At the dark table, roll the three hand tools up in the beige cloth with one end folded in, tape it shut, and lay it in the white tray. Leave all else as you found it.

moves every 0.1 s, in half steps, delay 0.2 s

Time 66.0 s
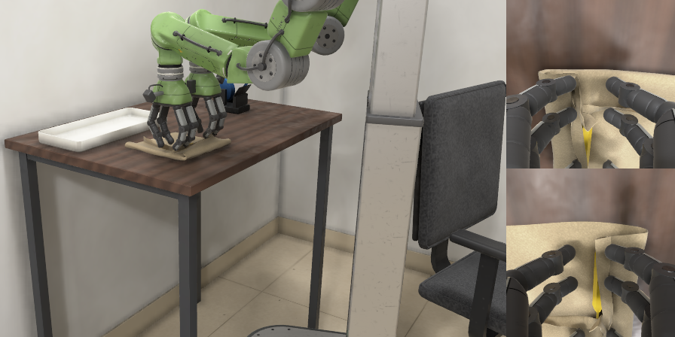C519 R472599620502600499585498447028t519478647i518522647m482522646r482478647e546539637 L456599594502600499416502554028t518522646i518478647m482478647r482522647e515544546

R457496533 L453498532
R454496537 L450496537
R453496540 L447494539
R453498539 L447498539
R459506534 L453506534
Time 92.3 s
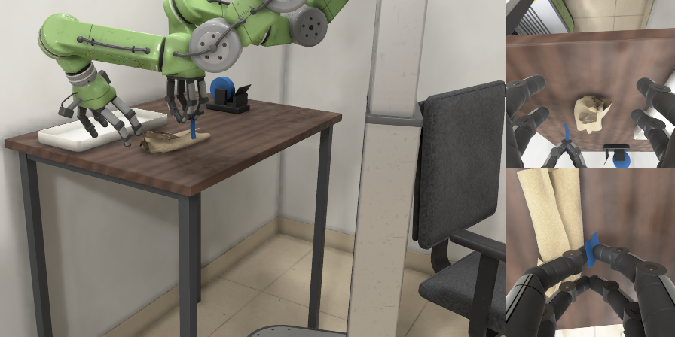C519 R464587607503600498581497441000t518496648i518509648m482504648r482493648e535534633 L427589575529587540419500559089t518553647i518447647m482447647r482553646e485535543

R478512517497500495500
R480508517497500495500
R480508517
R481512515
R483516514
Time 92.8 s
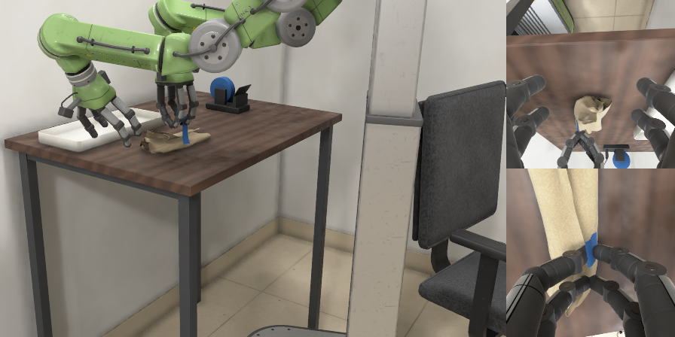C519 R458591611509599494580489441000t518496648i518509648m482504648r482493648e528534633 L427589575529587540419500559089t518553647i518447647m482447647r482553646e485535543

R488520513501500502500
R491520510504500507500
R496520505504500514500
R499518502503500520500e516508503 Le498508501
R504514501502500523500
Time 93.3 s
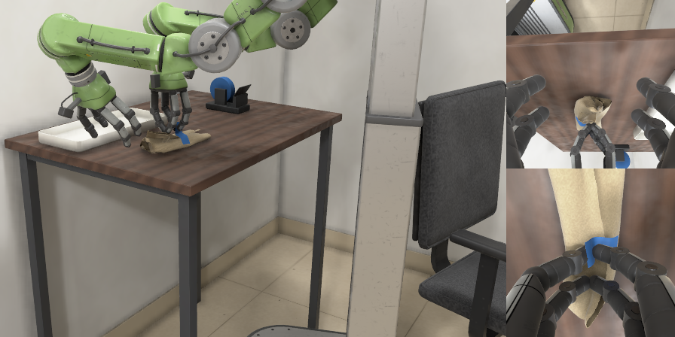C519 R454596614506600496581493441000t518496648i518509648m482504648r482493648e525535633 L427589575529587540419500559089t518553647i518447647m482447647r482553646e485535543

R508510500500502527500
R508506500500502523500
R506504502500500515500
R502502501 L502500501
hold
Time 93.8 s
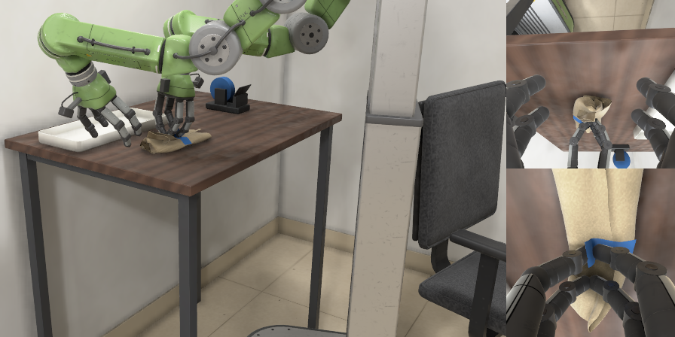C519 R454599615486599496580509440000t518496648i518510648m482504648r482493648e536538635 L427589575529587540419500559089t518553647i518447647m482447647r482553646e485536543

R500502500499500502500
hold
R504500499
hold
hold
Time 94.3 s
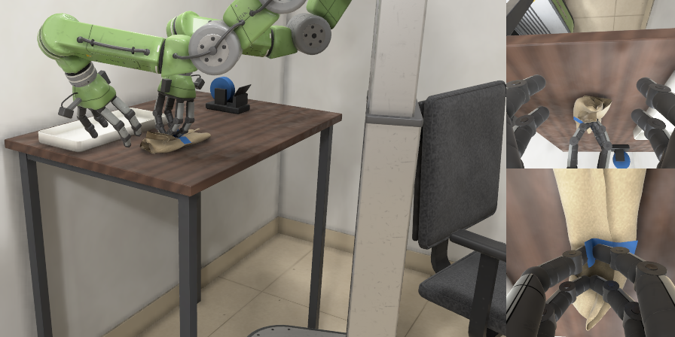C519 R453599615484599496580511441000t518496648i518509648m482504648r482493648e538539635 L427589576529587540419500559089t518553647i518447647m482447647r482553646e485536543

hold
hold
R499502502
R496502505t501508495i500487494m500488493r500512494
R496502505t501495498i500500497m500503497r500498497
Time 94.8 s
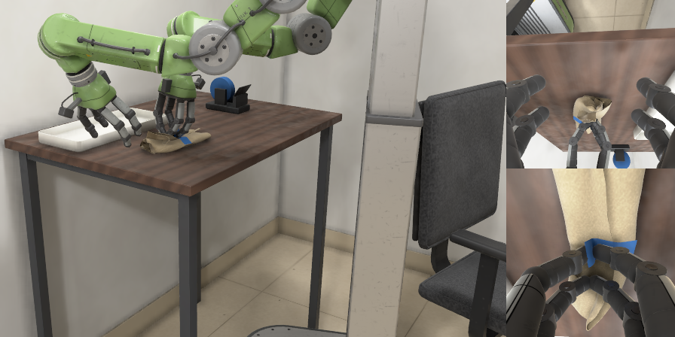C519 R454599615484599496580511441000t518496648i518509648m482504648r482493648e538539635 L427589576529587540419500559089t518553647i518447647m482447647r482553646e485536543

R497502503t501483499i500512499m500517499r500486499
R497500503t501481500i500515500m500519500r500483500
R497498503t500483500i500515501r500486501
R497498503i500512501m500509500
R496500505t500498500i500509501
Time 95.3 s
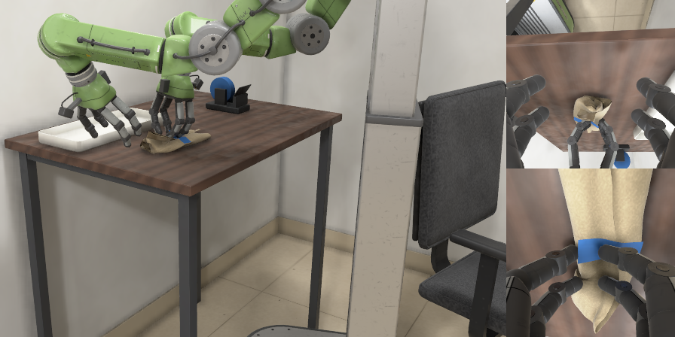C519 R452599616484599496580510441022t519479647i518518646m482518647r482481647e537539635 L427589576529587540419500559089t518553647i518447647m482447647r482553646e485536543

R496500505t500501500i500507501
R497502503i500506501
R497502503
R497500503i500504501
R499498504i500503502
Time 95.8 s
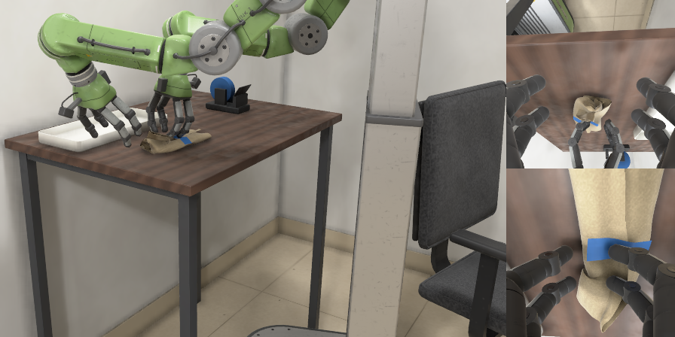C519 R451599617484599496580510441034t518476646i518525646m482524647r482476647e536539635 L427589576529587540419500559089t518553647i518447647m482447647r482553646e485536543

R499494502500500500500
R496488505497500495500i500501501
R491486508492500491500i500499501
R487496509491498489500i500497500
R490508507493498490500i500496499
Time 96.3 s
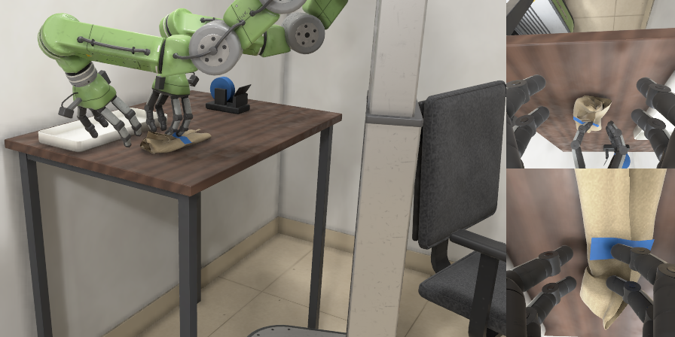C519 R449597618488599494580506441036t518476646i518528648m482524647r482476647e533538634 L427589575529587540419500559089t518553647i518447647m482447647r482553646e485536543

R494514507
R499514504
R502508501500500500500
R504498501
R504488499
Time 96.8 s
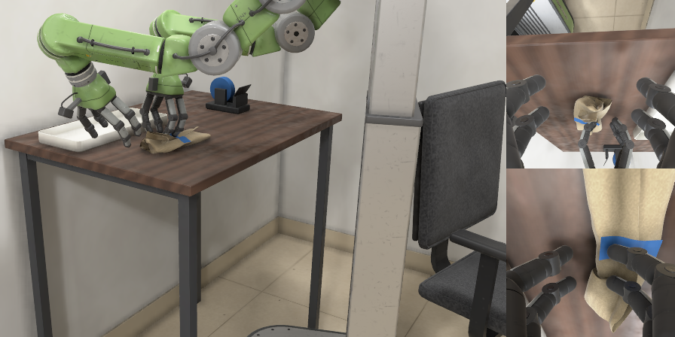C519 R447600619493599490581500441033t518476646i518525646m482524647r482476647e529538634 L427589576529587540419500559089t518553647i518447647m482447647r482553646e485536543

R508478494
R521480485
R534490477
R534500475
R528510481
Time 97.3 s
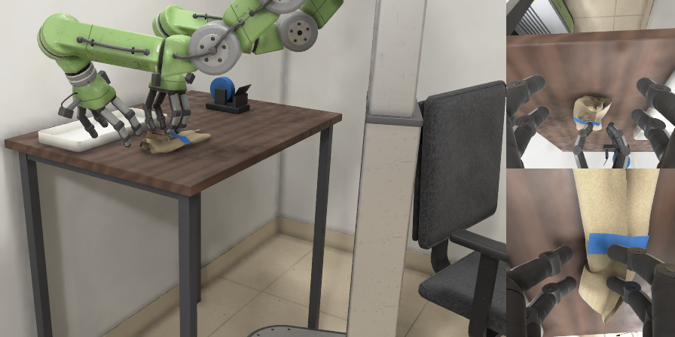C519 R450597617493599490581500441032t518476646i518524646m482524647r482476647e531537634 L427589576529587540419500559089t518553647i518447647m482447647r482553646e485536543

R517516490
R507520498
hold
R502500501
R502486499
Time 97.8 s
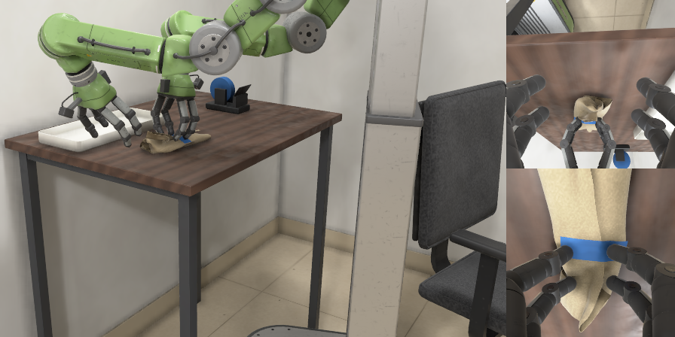C519 R455600614493599490581500441031t518476646i518523646m482524647r482476647e535538635 L427589575529587540419500559089t518553647i518447647m482447647r482553646e485536543

R502470499
R502466501
R502470501
R502482501
hold
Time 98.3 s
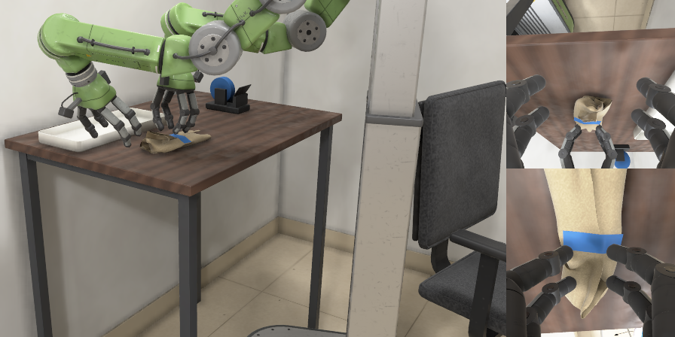C519 R455594614493599490581500441032t518476646i518524646m482524647r482476647e535537635 L427589575529587540419500559089t518553647i518447647m482447647r482553646e485536543

hold
hold
R502494499t500494500i500506500m500506500r500494500
R502490499t500489500i500512500m500511500r500488500
Rt500484500i500517500m500516500r500483500
R503500503501500498500t500483500i500518500m500518500r500482500
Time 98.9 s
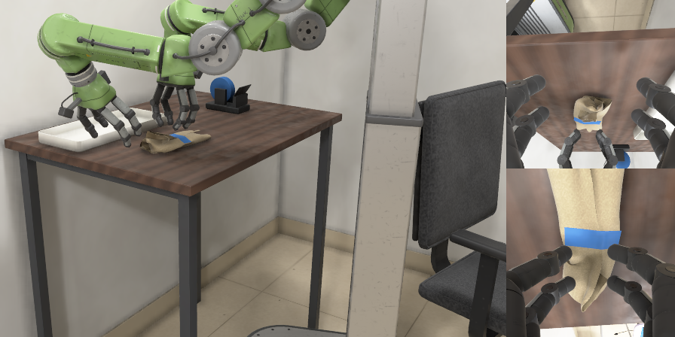C519 R455592613493599490581500441038t518473646i518526647m482527647r482474647e535536635 L427589576529587540419500559089t518553647i518447647m482447647r482553646e485536543

R503504503502500499500t500484500i500517500m500517500r500483500
R503504503502498499500
R505506504503498497500
R505506506505498497500
R505508506505500497500
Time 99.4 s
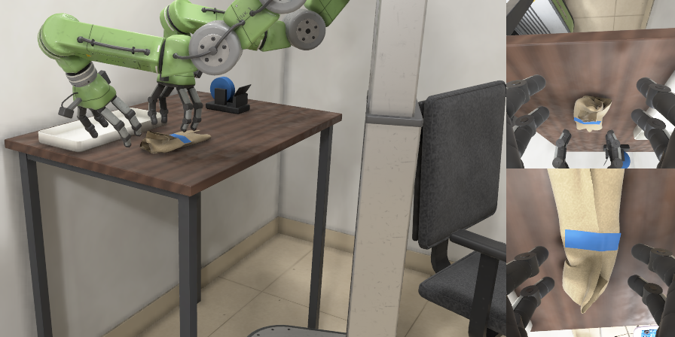C519 R455593614494599492581500442083t518450646i518549647m482549647r482451647e535536634 L427589576529587540419500559089t518553647i518447647m482447647r482553646e485536543

R505508506505500497500
R505506506503498497500
R505506506503498497500
R505506506504498499500
R505506504504498499500
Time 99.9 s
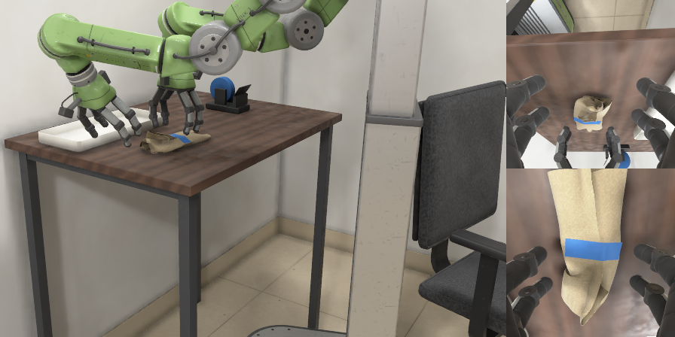C519 R456595616497600495582499443085t518450646i518550647m482550647r482450647e534536634 L427589575529587540419500559089t518553647i518447647m482447647r482553646e485536543

R505506504503500497500
R505508506503500497500
R505510506
R503512503502498499500
R503518503
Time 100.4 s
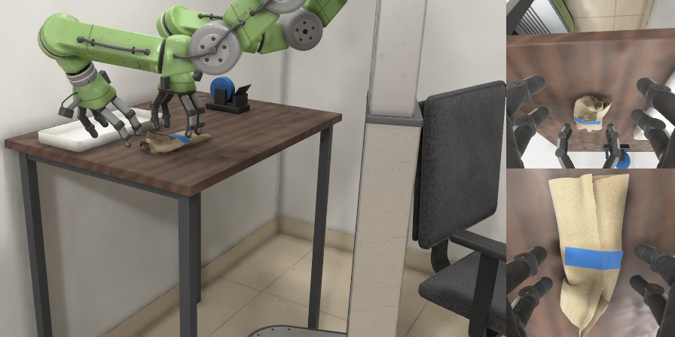C519 R457597617500600499582499443085t518450646i518550647m482550647r482450647e533536634 L427589575529587540419500559089t518553647i518447647m482447647r482553646e485536543

R504522501502500501500
R502524501
R502522501
R502516501
R502508501500500500500
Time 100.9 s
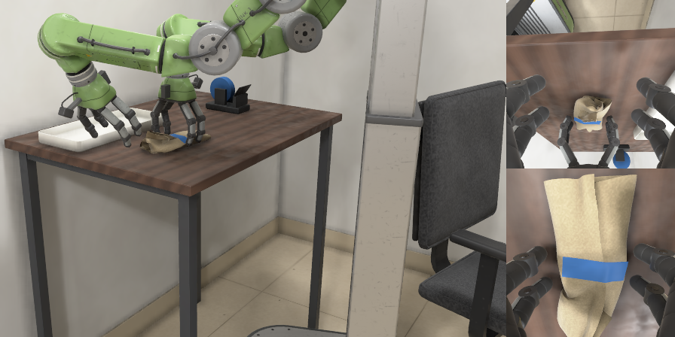C519 R457603617500600500583500444085t518450646i518550647m482550647r482450647e533537634 L427589576529587540419500559089t518553647i518447647m482447647r482553646e485536543

hold
R502500501
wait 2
Rt500508500i500494500m500495500r500505500
Rt500514500i500489500m500489500r500510500
Ri500488500m500489500r500511500
Ri500488500m500488500r500512500
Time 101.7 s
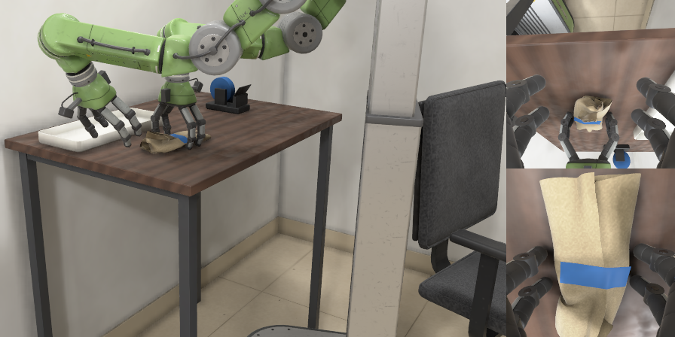C519 R457604617500600500583500444082t518451646i518550647m482550647r482450647e533538634 L427589575529587540419500559089t518553647i518447647m482447647r482553646e485536543

Rt500507500i500488500m500488500r500512500
Rt500511500i500488500m500488500r500512500
Rt500511500i500488500m500488500r500512500
Ri500488500m500487500r500513500
Rt500497500i500488500m500488500r500512500
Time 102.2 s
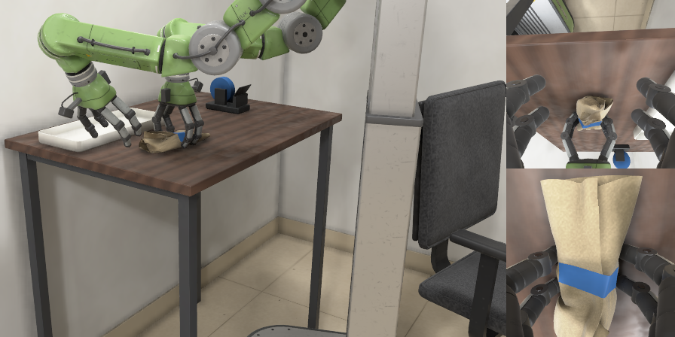C519 R457604617500600500583500444050t518467647i518533647m482533647r482466647e533538634 L427589575529587540419500559089t518553647i518447647m482447647r482553646e485536543

Rt500506499i500492498m500492498r500508498
Rt500513497i500486495m500485495r500515495
Rt500519495i500482492m500480492r500521492
Rt500515495i500483493m500483493r500518493
Rt500510497i500487496m500487495r500514495
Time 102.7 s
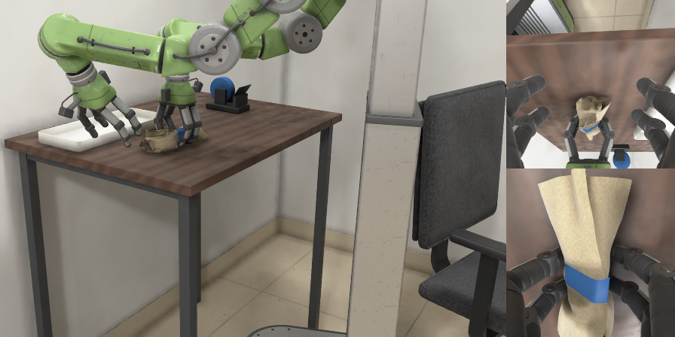C519 R457605618500600500583500444026t518477646i518519646m482519646r482479646e533538634 L427589576529587540419500559089t518553647i518447647m482447647r482553646e485536543

R502496499i500488496r500512496
R502492499t500508498i500489497m500490497r500509498
R502486501t500506499i500491498m500493499r500506499
R499476502t500504500i500495499m500496500r500503500
R499466502t500503500i500497499m500498500r500501500
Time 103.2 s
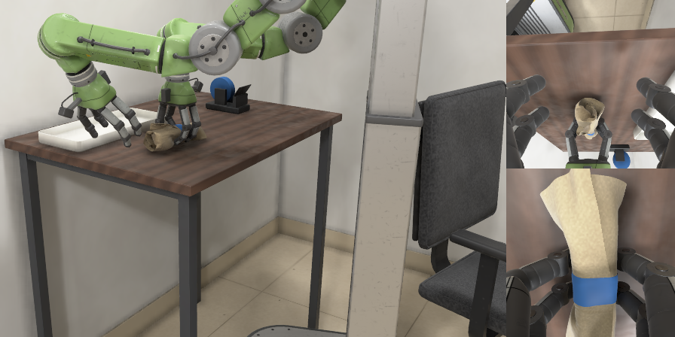C519 R457604617500600500583500444011t518486644i518513644m482511643r482488643e533538634 L427589576529587540419500559089t518553647i518447647m482447647r482553646e485536543

R497456503t500502500i500498500m500499500r500501501
R490456507i500499500m500500501r500500501
R475460514t500501500m500501501r500499501
R461468520i500499500
R446478528m500501500r500499500
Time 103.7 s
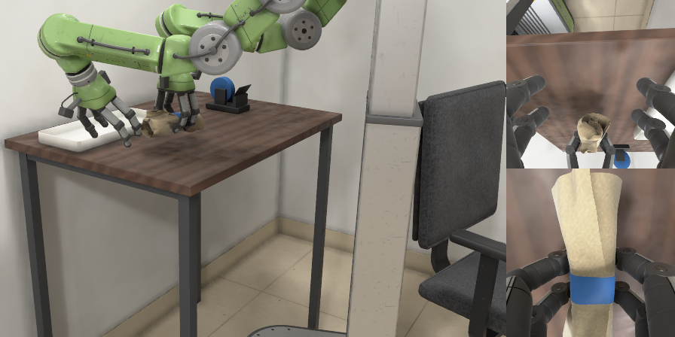C519 R456595618500600500583500444013t518485646i518514645m482512645r482487645e532535634 L427589576529587540419500559089t518553647i518447647m482447647r482553646e485536543

R434484533
R432488534i500499500
R432490532t500501500i500500501
R434492533
R438498534502498501500r500499500
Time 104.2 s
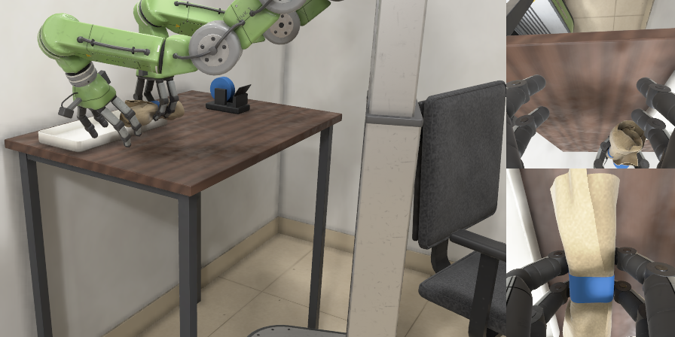C519 R441590625501600500583499444014t518485646i518515646m482514646r482485646e518532633 L427589576529587540419500559089t518553647i518447647m482447647r482553646e485536543

R439502532501496502500i500499499
R439506530499496502500
R441508531499496502500
R443508531r500501500
R444506529501496502500
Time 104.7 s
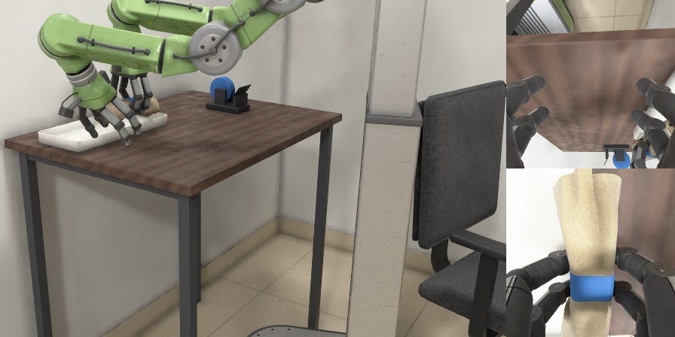C519 R424590634501600500584499446015t518484647i518516647m482514646r482483646e500528635 L427589576529587540419500559089t518553647i518447647m482447647r482553646e486536543

R453504524
R468502516
R485502510
hold
R502498501
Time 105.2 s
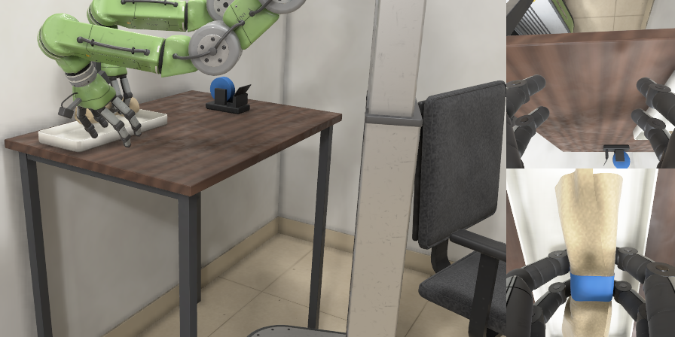C519 R410592641501600500585499448015t518485647i518516646m482514646r482483646e487521638 L427589576529587540419500559089t518553647i518447647m482447647r482553646e486536543

hold
hold
hold
R502498499500498500500
hold
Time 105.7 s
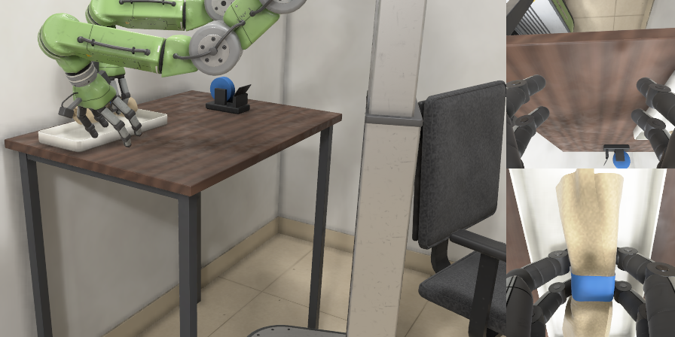C519 R409592641500600500585500448015t518485647i518516646m482514646r482483646e486521638 L427589576529587540419500559089t518553647i518447647m482447647r482553646e486536543

hold
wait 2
R502504501
R502510501
R502520501
R504528501
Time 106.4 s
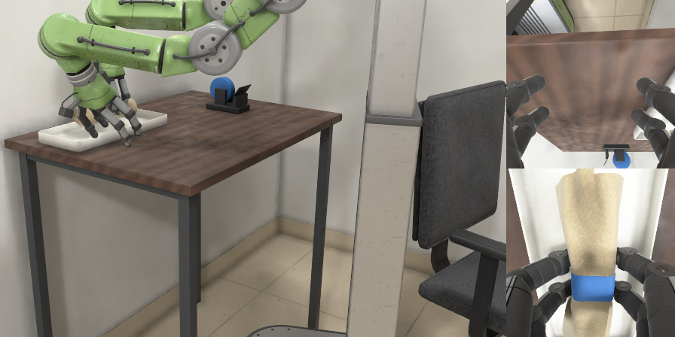C519 R409593641500600500586500449015t518485647i518516646m482514646r482483646e486521638 L427589576529587540419500559089t518553647i518447647m482447647r482553646e486536543

R504530501
R502528501
R504524499
R504516499
R502510501
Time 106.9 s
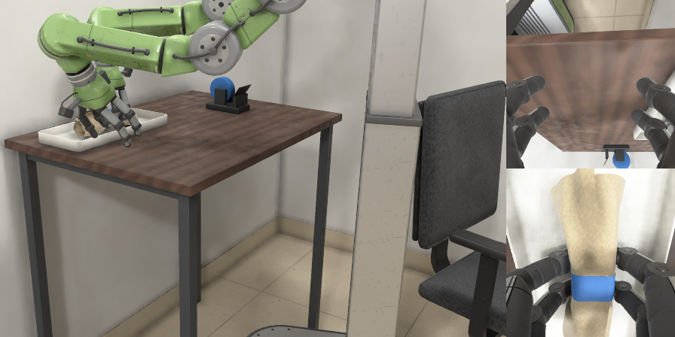C519 R409601641501600500586499449015t518485647i518516646m482514646r482483646e485522638 L427589576529587540419500559089t518553647i518447647m482447647r482553646e486536543

R502506501
hold
hold
hold
hold
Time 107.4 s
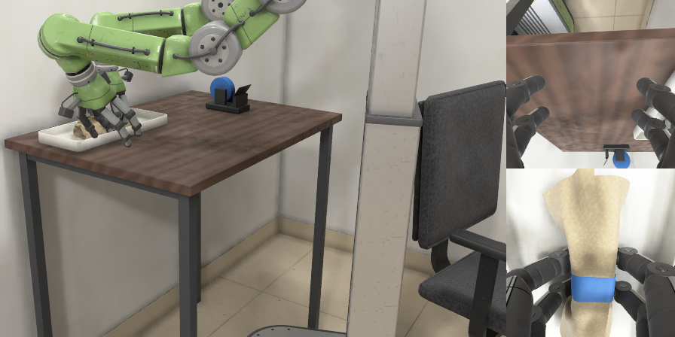C519 R409603641500600500586500449015t518485646i518516646m482514646r482484646e484522638 L427589576529587540419500559089t518553647i518447647m482447647r482553646e486536543

Rm500501500
Rt500494501i500506501m500507501r500494501
Rt500482501i500517501m500519501r500483501
Rt500475500i500524500m500525500r500476500
Rt500478499i500521500m500521500r500477500
R502500501t500488499i500516499r500482499
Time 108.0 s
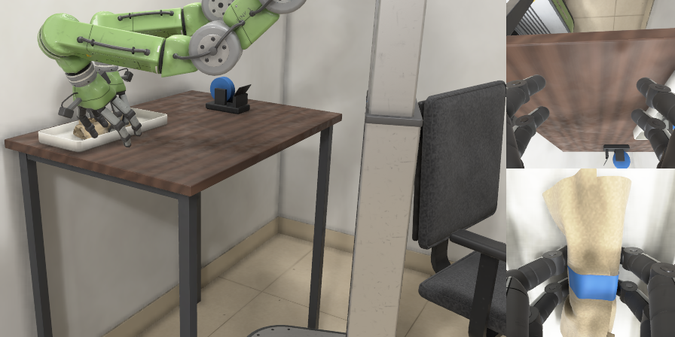C519 R409603641500600500586500449035t518474648i518525647m482525647r482475647e484522638 L427589576529587540419500559089t518553647i518447647m482447647r482553646e486536543

Rt500496500i500507500r500487499
Ri500502500r500491499
Rr500499500
R504494499m500502500r500504501
R504488499i500499500r500506501
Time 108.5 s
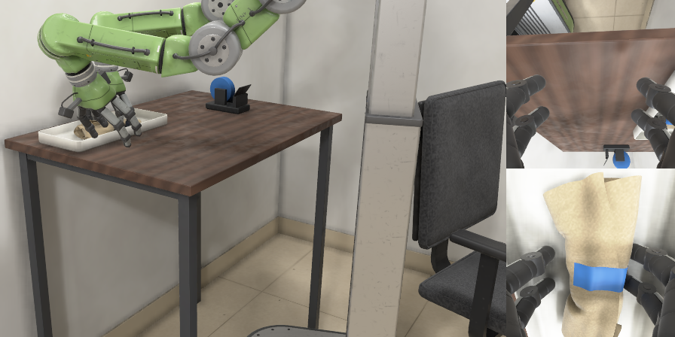C519 R409603641500600500586500449069t518457647i518543647m482541647r482452646e484522638 L427589576529587540419500559089t518553647i518447647m482447647r482553646e486536543

R502476501m500501500
R502468501
R502462501
R504458499
R506448502
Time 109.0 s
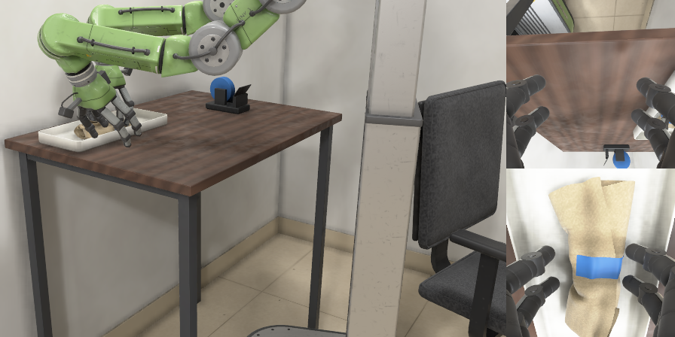C519 R409598641500600500586500449069t518457647i518543647m482542647r482458647e485522638 L427589576529587540419500559089t518553647i518447647m482447647r482553646e486536543

R512442501
R532438503
R553436505
R571440508
R577446508
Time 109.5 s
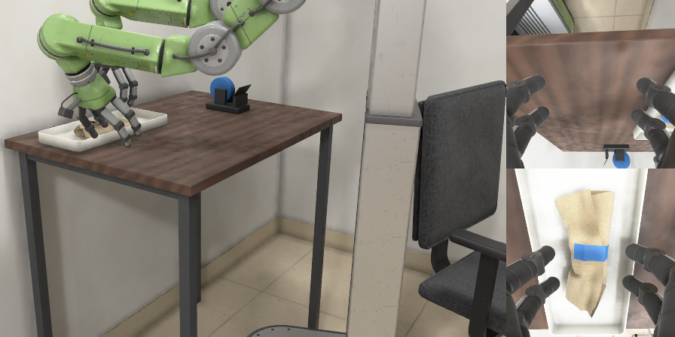C519 R415583642500600500586500449069t518457647i518542647m482542647r482458647e493522638 L427589576529587540419500559089t518553647i518447647m482447647r482553646e486536543

R565462506
R544474505
R522488502
hold
hold
